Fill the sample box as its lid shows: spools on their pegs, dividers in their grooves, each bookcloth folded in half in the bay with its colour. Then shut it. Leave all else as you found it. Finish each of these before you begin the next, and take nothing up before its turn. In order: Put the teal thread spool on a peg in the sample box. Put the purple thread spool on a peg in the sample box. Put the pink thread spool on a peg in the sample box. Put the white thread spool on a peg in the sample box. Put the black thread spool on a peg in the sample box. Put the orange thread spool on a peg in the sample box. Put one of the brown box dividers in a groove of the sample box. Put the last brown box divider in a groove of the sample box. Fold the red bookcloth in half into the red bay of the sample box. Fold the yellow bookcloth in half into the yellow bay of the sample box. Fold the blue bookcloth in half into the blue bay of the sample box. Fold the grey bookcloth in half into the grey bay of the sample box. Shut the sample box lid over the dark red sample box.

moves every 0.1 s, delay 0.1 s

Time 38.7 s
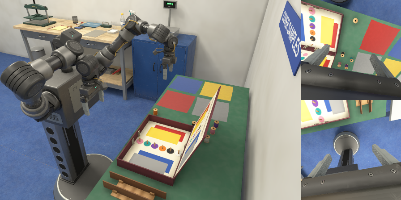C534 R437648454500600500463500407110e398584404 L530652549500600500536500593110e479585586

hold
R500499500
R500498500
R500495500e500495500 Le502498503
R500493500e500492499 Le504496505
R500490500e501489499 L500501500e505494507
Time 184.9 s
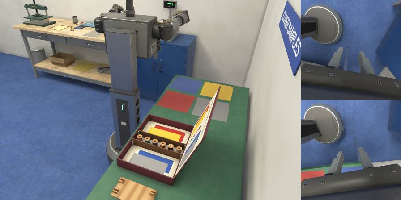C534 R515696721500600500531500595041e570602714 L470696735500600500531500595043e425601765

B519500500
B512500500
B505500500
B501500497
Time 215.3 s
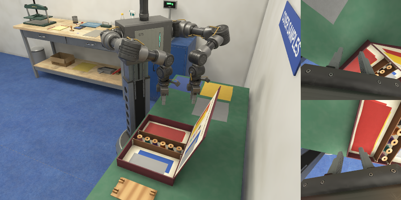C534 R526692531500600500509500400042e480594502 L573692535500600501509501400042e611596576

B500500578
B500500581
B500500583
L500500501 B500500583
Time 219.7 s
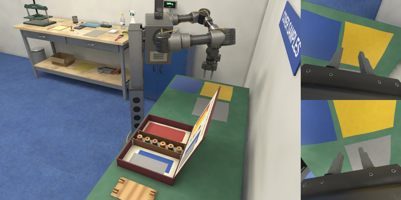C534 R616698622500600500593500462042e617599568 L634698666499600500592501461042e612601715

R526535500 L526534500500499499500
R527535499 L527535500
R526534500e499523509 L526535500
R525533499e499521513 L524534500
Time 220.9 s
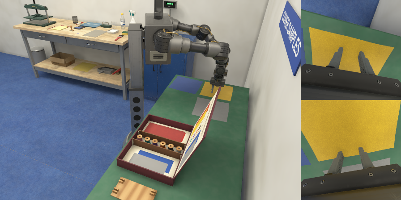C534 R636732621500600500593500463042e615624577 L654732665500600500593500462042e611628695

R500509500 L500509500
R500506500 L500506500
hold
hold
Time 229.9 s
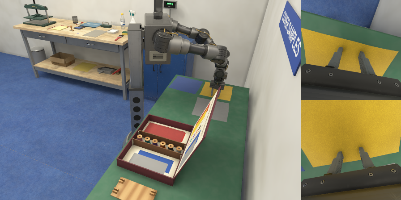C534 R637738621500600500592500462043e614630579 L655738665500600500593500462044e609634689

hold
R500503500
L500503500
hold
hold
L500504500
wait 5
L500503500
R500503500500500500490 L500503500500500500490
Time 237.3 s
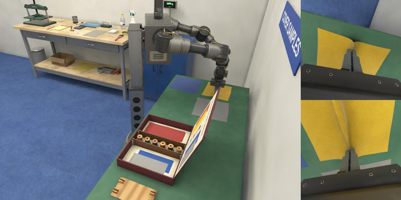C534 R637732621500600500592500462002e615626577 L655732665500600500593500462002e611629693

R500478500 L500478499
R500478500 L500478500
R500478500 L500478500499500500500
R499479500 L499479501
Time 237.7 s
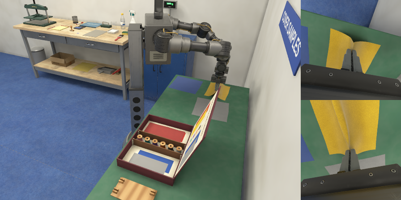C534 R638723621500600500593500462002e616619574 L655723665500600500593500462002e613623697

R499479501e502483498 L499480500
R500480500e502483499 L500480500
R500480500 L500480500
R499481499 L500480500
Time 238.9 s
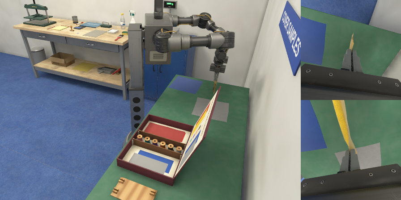C534 R630700621500600500593500462002e617603568 L648700665500600499593499462002e613606709

R478486500 L477486501
R479485500 L479484500
R477487500 L478487501
R475490500 L476490500
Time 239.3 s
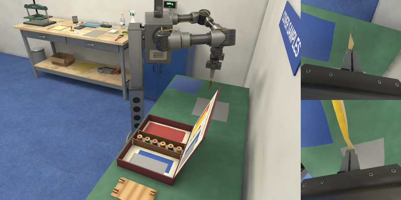C534 R622694621500600500593500462002e617598566 L640694665501600499593499462002e612601715

R475492501 L476492500e497488507
R477495500e498494503 L476494500e497484503
R479497500 L479497500e497487503
R483498500 L483498500500501501500
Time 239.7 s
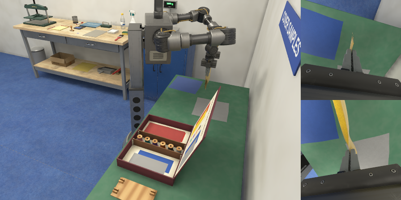C534 R612691621500600500593500462002e617596566 L630691665501600499593499462002e611597718

R487500500499501501500 L487500500
R492500501 L492500500
hold
R498500500
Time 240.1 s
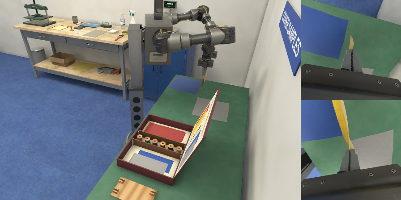C534 R607690621500600500592500462002e617595568 L625690665500600499592500462002e611595719

hold
L499500500
hold
hold
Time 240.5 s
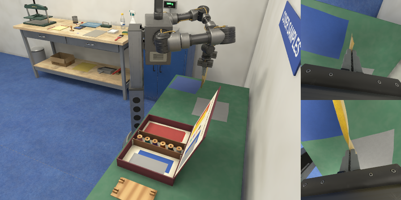C534 R606690621500600500592500462002e617595568 L624690665500600499592500462002e611595719

hold
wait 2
R500500500 B501500498
B501500494
B500500486
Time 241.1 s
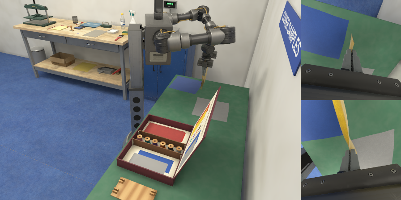C534 R606690621500600500592500461002e617595568 L624690665500600499592500461002e611595719

B500500478
L500500498 B500500471
R500500498 B500500465
B500500458
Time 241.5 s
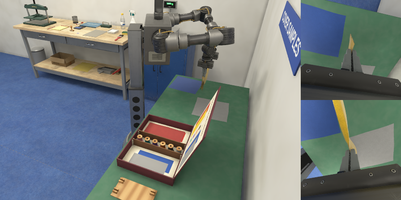C534 R605690616500600499590500456002e613596561 L626690658500600499590500456002e616595713

R500500499 B500500452
B500500446
L499499499 B500500440
B500500435
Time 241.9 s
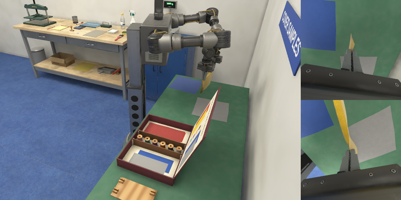C534 R602690601499600500583500444002e601596546 L629691641500600499583500444002e626595696

R499500499 B500500431
L500500499 B500500427
B500500423
B500500421
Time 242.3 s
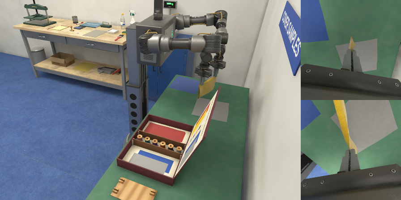C534 R593690581499600500569500428002e582596528 L628690614500600500569500428002e636595669

B500500419
R499499500 B500500416
B500500415
L499499500 B500500415
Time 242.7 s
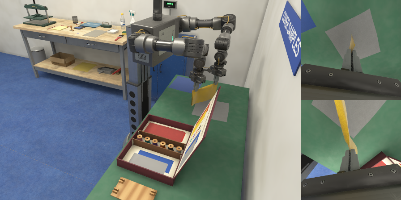C534 R578690561499600500550500413002e554596512 L620690585499600500550500413002e641595636

B500500416
B500500417
B500500419
B500500420
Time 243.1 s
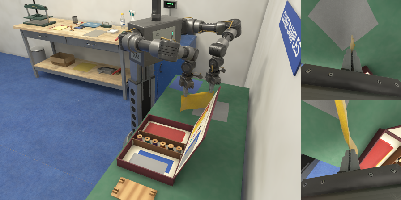C534 R558690544499600500527500404002e522595503 L603690557499600500526500404002e637595601

B500500423
B500500426
B500500430
B500500435
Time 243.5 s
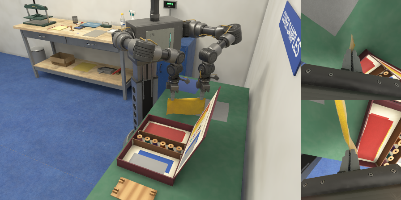C534 R535690534499600500503500400002e491595503 L583690536499600500503500400002e626595570

B500500440
B500500446
L501500501 B500500450
B500500457
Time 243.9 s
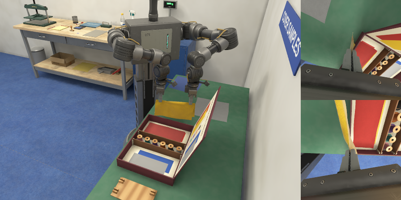C534 R517690530500600500485500401002e467595507 L564690523499600500485500401002e612595549

R501500500 B500500463
B500500470
B500500478
B500500485
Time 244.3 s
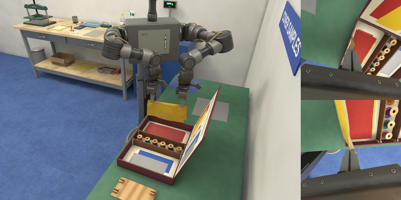C534 R505690529500600500474500404002e453596512 L551690517500600500474500404002e602595537

R502500501 L502500501 B500500492
hold
hold
hold
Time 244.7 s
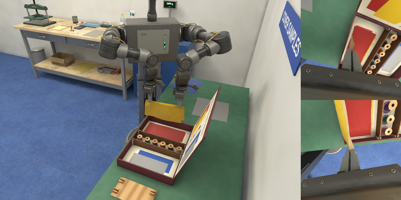C534 R502690529500600500471500404002e450596514 L547690515500600500471500404002e600595534

hold
R499500500
hold
hold
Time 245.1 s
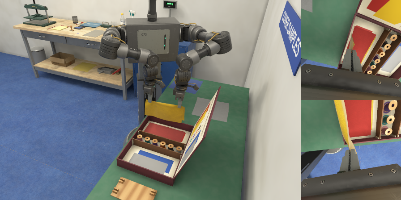C534 R502690529500600500471500404002e450596514 L548690515499600500471500404002e600595534

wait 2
R503500501500501500500 L502500499500501499500
R506501502500503500500 L504501498499502498500
R510503503500505500500 L507503496498504496500
R514505504500506500500 L510505495498506495500
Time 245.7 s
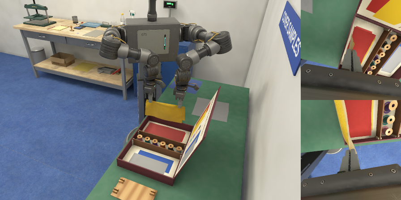C534 R503690530500600500469500405002e451596514 L548690515501600500470500405002e600595534

R514508504499505499500 L511507496498506495500
R512510504499505499500 L509509496499505496500
R507511503 L505512498499503497500
R503512502 L503513500
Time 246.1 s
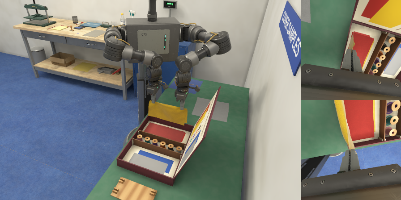C534 R508693531500600500462500407002e456599514 L552693513507600497462500407002e598596534

R501513501 L501514501
R501514501 L500513500
R500514501 L500513501
R500513501 L500513501
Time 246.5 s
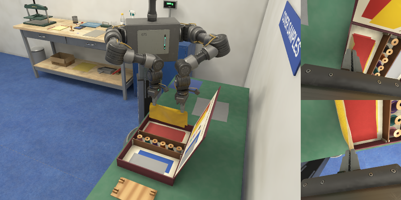C534 R509699532500600500461500408002e458603514 L553699513508600497461500408002e597600533

R500512501 L500512501
R500510501 L500510501
R500507500 L500508501
R500505500 L500505500
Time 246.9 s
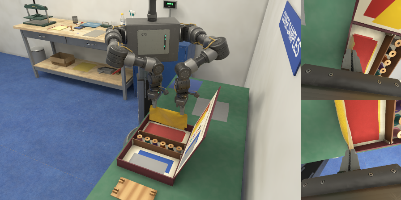C534 R509703532500600500461500408002e458607514 L553703514508600497462500408002e597603533

hold
hold
hold
R500501500 L500501500500501500500
R499502499 L500502499
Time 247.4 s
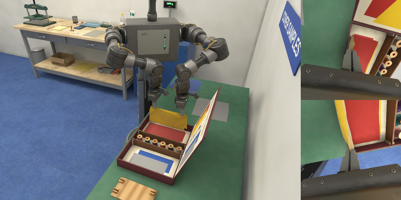C534 R510705532500600500461500408002e458609514 L553705514508600497462500408002e597604533

R498504497501501501500 L499504497
R497505495 L497506495
R497506493 L496507493
R496506492 L496506492
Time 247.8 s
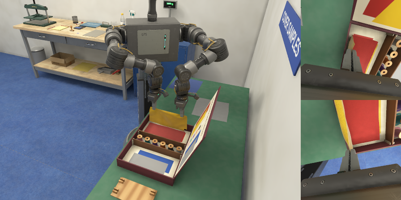C534 R509706531499600500461500408002e458610514 L553706512508600497461500408002e596605532

R496506491 L496505491
R496505490 L496504490
R495505490 L495505490
R495506490e496501499 L495506490
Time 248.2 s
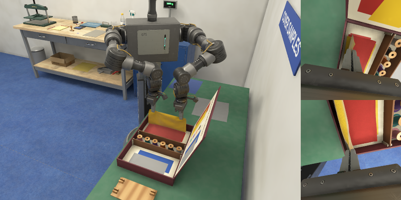C534 R508709527499600500461500408002e456611514 L551709509508600497461500408002e593607531

R495508490e496501500 L495508490e489504497
R496509490 L496509490
R496509490 L496509490
R495512491 L496512491
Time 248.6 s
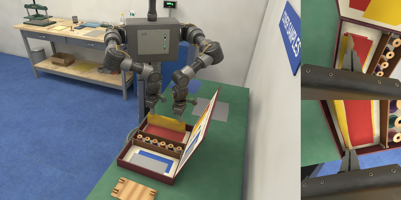C534 R506711523499600501461500408002e454612513 L549711505508600497461500408002e589609531

R496510491 L496510491
R496511491 L496510491
R496510490 L496510491
R496510491 L496511491
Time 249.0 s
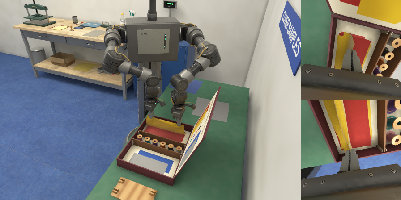C534 R504716519499600501461500408002e453615513 L548716501508600497461500408002e585613530

R496510491 L496511491
R496511491 L496510490
R495511490 L495510491
R495510491 L495510491
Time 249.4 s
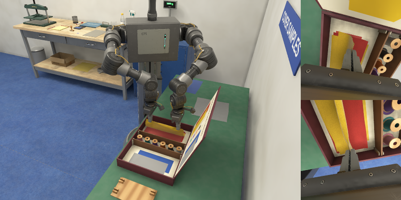C534 R502720516499600501461500408002e452618514 L546720497508600497461500408002e581617530

R496510491 L496510491
R497510491 L496510490
R496511491 L496511491
R496511490 L496511491
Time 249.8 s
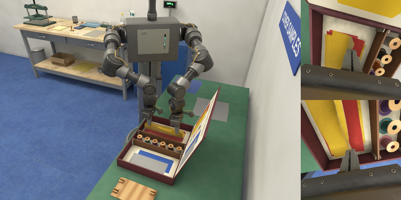C534 R501725512499600501461500408002e451621514 L544724493508600497461500408002e576620530

R495510490 L496510490
R496510491 L496511491
R496510492 L496510491
R496510492 L496510491
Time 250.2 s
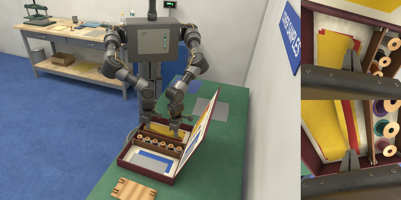C534 R499729508499600501461500408002e450623514 L543729489508600497461500408002e570625530

R497508492 L496508492
R497508494 L497507494
R498507496 L498506495
R498505496 L498506496
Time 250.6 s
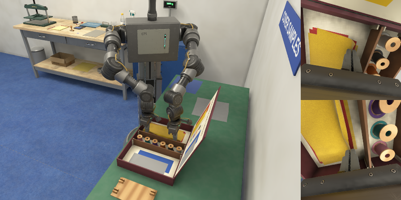C534 R498732505499600501461500408002e450626515 L541732486508600497461500408002e564629531

R499503497 L498504497
R500502498 Le499506500
R500501499e501498499 L500501500
hold
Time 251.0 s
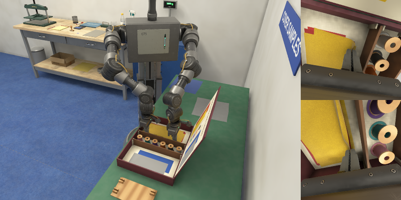C534 R497734504499600501461500408002e450627515 L541734485508600497461500408002e561631532

hold
hold
hold
L500500500500500500505
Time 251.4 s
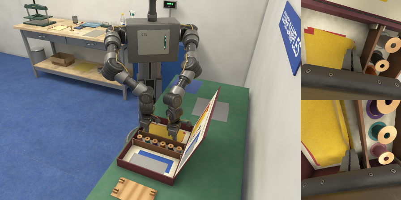C534 R497734503499600500461500408002e451627515 L541734485508600497461500408002e562632532

hold
L500500500500500500508
hold
L500499500
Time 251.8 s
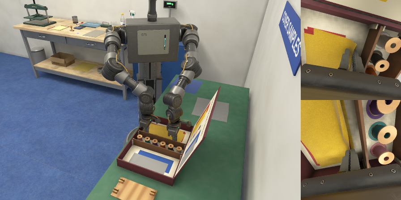C534 R497734503499600500461500408002e451627515 L541734485508600497461500408012e562632532

hold
L500498500500500500504
L500495500
L500490500
L500485500
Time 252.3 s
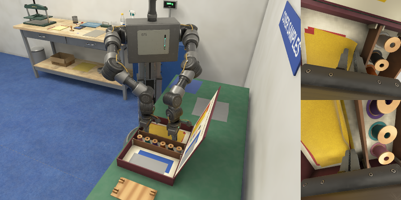C534 R497734503499600500461500408002e451627515 L541733485508600497461500408016e562631532

L501483503
L501486508500500501500
L502491514501500502500
L504496519502500502500
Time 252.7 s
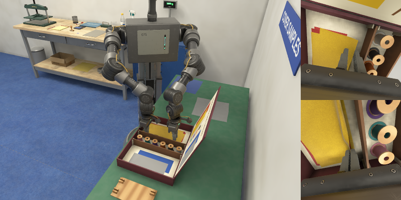C534 R497734503499600500461500408002e451627515 L541728486508600496461500408016e567626530

L504498522502500503500
L504499524501500503500
L505501524501500502492
L506504523
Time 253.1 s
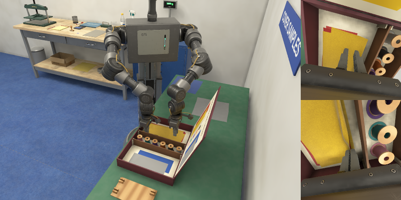C534 R497734503499600500461500408002e451627515 L542726494504600498461500408016e578624530

L505508520500500501484
L504510516
L504512511
L502513506
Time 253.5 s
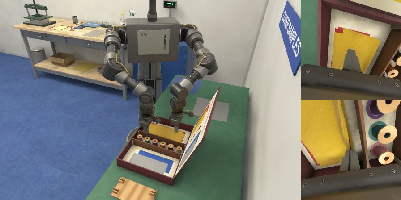C534 R497734503499600500461500408002e451627515 L544729502503600498461499408000e585626532

L500513502
L499510500
L500506500
hold
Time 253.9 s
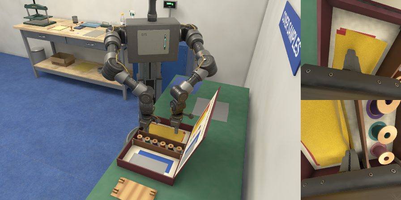C534 R497734503499600500461500408002e451627515 L545734504503600498461499408000e585629532

hold
L500500500
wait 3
L500501500
hold
